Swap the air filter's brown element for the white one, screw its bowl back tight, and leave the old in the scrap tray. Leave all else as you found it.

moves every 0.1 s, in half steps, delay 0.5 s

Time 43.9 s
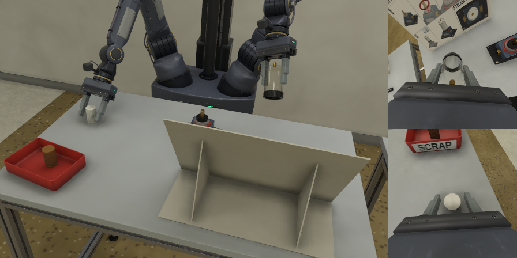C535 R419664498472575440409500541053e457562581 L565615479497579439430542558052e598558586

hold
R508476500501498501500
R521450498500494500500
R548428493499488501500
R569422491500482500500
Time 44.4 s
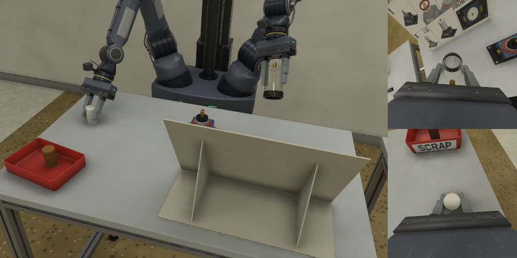C535 R419664498473575439409500541033e456562581 L565615479497579439430542558052e598558586

R583418488500478500500
R584420486500476500500
R592426485500476500500
R601436486500476500500
R608452484500476500500
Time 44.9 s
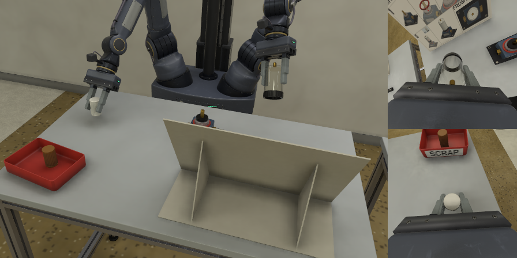C535 R426654497476575438407500536033e464559585 L565615479497579439430542558052e598558586

R613466483500476500500
R616482483500476500500
R618494485499474499500e517502502
R616500485499476499500e514502497
R618502485499476499500
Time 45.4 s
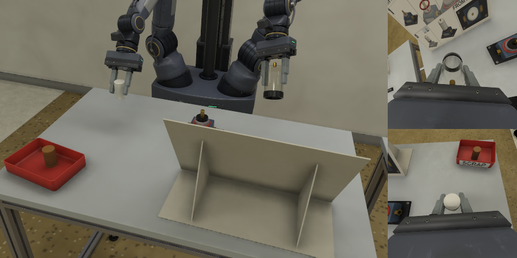C535 R450635493490575434401500515033e479556596 L565615479497579439430542558052e598558586

R618502485500476500500
R620502484500474500500
R616502485500476500500
R609502487499478499500
R589502490499482499500
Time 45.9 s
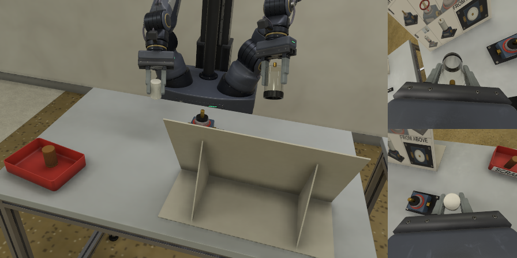C535 R480632488504575434400500493033e487556598 L565615479497579439430542558052e598558586

R561500494499486499500
R532500498
R510498501
hold
hold
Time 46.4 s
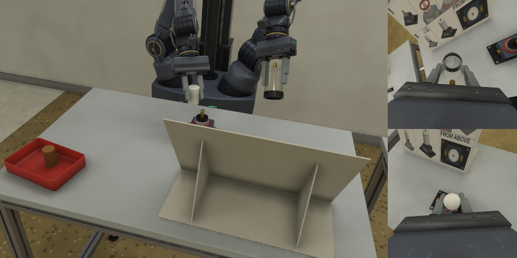C535 R510633483518575436404499473033e496559594 L565615479497579439430542558052e598558586

hold
hold
R497498503
R496498502
hold
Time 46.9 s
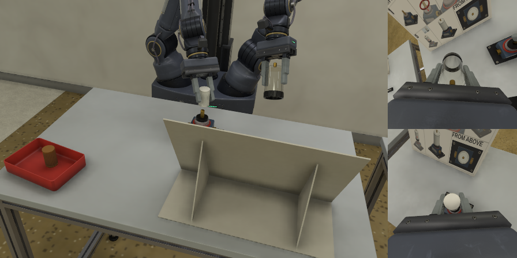C535 R517634482521574437405500469033e497561592 L565615479497579439430542558052e598558586

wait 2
R499506504500498500500
R499516504
R499520504
R500518503
R499514501
R497514503
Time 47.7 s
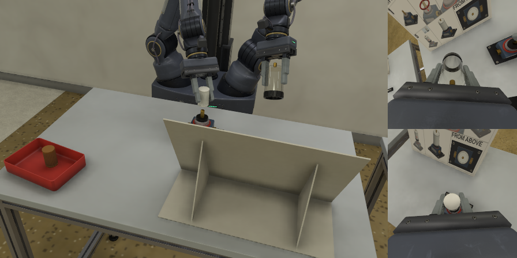C535 R516634482521574437405500468033e497560592 L565615479497579439430542558052e598558586

R499516504
R499518501
R499520501
R500518503
R497514503
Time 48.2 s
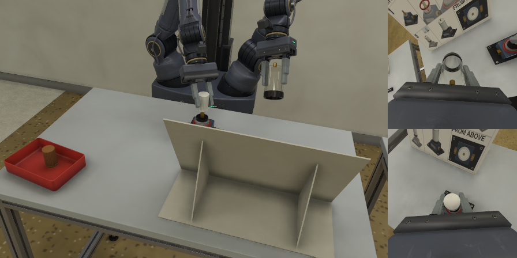C535 R516638482521574437405500468033e497561590 L565615479497579439430542558052e598558586

R497510503
R499506501
R500502503
hold
hold
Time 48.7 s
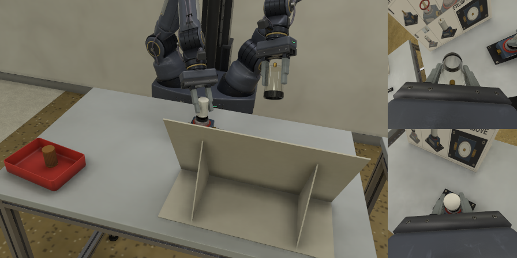C535 R516644482521575437405500468033e496561588 L565615479497579439430542558052e598558586

R499502501501500499535 L473500505508504497500
R497500506 L448500509518512495500
R492488523 L421502511525518494500
R483474544 L413502514528520494500
R466454565496500499500 L406500515531520491500
R450446571493500499500 L406500515532520492500
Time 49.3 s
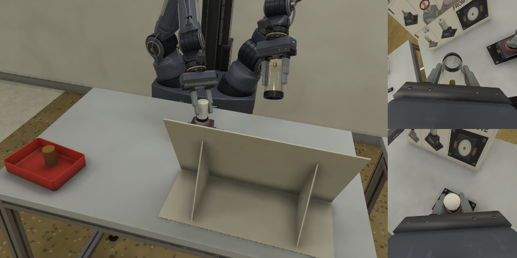C535 R516645482521574437405500468033e496562587 L565615479497579439430542558052e598558586

R428446559491500497500 L408502515532520492500
R409452538491500497500 L411502515531522493500
R394456519491500497500 L408504513531522493500
R390460506493502496500 L411506512529520492500
R394462502494502497500 L424516514529518492500
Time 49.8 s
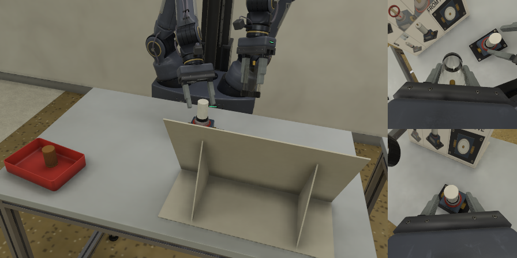C535 R513640490522574436405500468068e492558595 L547616481495591458442532575052e586557575

R400464501493500499500 L438526513525516494500
R419470501493500499500 L465534508517512497500
R441476502 L486538503507506498500
R470488502497500500500 L500544503e504506487
R490494502 L503554503
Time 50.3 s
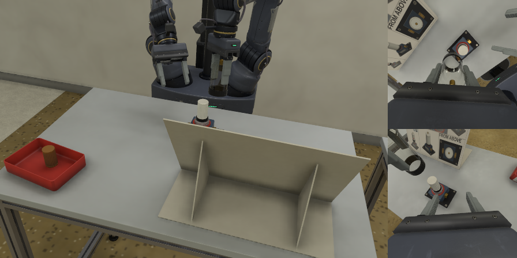C535 R490628499524568431405501468068e469553610 L523617485497599486459512591052e567560559

L503560503
L501560501
L501550501
L501538501
L501528501
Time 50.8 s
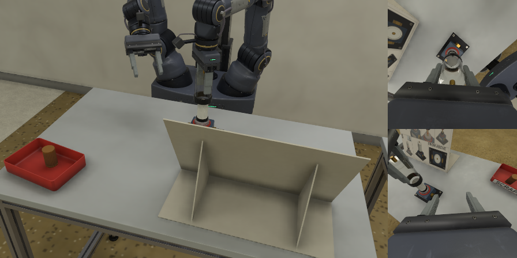C535 R471621499525564428405500468068e456555614 L514627487500600499468501595052e559565551

L501518501
hold
hold
hold
hold
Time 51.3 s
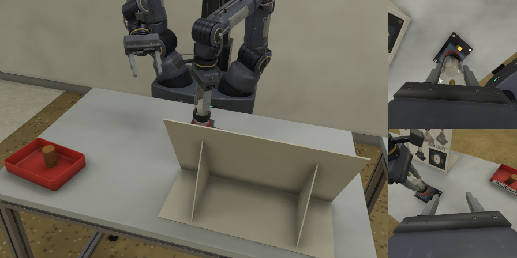C535 R471621499525564427405500468068e455555614 L514641487500600499468501595052e559566550

hold
R503498503
R504496504
hold
R502498504
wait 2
L499500504500546500500
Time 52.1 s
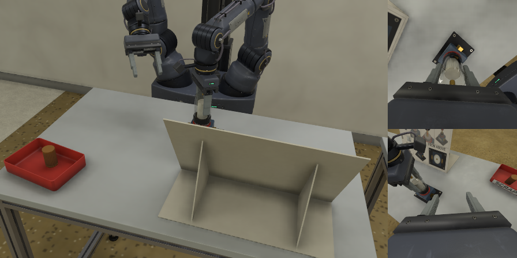C535 R471621499525564427405500468068e456555614 L515643486500600500468500595052e558566549

L499500504500592500500
L499500504500614500500
L499500504500616500500
L499500504500614500500
L499500504500614500500
L499500504500614500500
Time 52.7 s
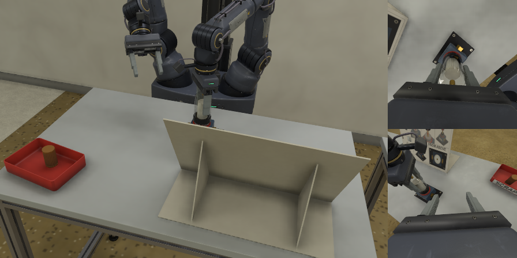C535 R471621499525564427405500468068e455555615 L515643486500600500478500598052e559567549

L499500504500616500500
L499500504500616500500
L499500504500614500500
L499500504500616500500e519514480
L499500504500616500500
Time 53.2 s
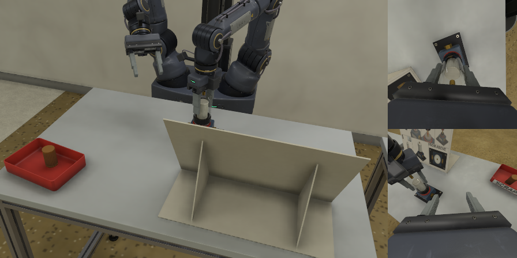C535 R471621499525564427405500468068e455555615 L515643486500600500571501570052e564568545

L499500504500614500500
L499500504500616500500
L499500504500614500500
L499500504500614500500
L499500504500616500500
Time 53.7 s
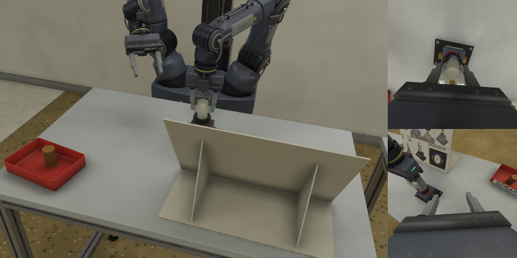C535 R471621499525564427405500468068e455555615 L515643486500600500597500474052e569571541

L499500504500614500500
L499500504500616500500e518520481
L499500504500614500500
L499500504500614500500
L499500504499616501500
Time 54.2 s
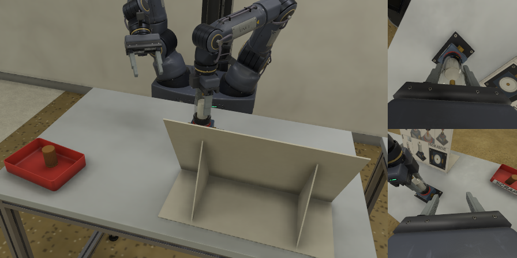C535 R471621499525564427405500468068e455555615 L515644486500600500528500404052e573574538

L499500504500616500500
L499500504500608500514
L499500504500572500500
hold
hold
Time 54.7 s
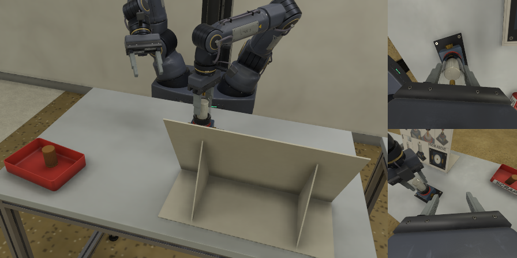C535 R472621499525564428405500468068e455555615 L515644486500600500434500425052e577578534

hold
hold
L500498500499492501500
L500498500499454501500
L501498501500414500500e493492507
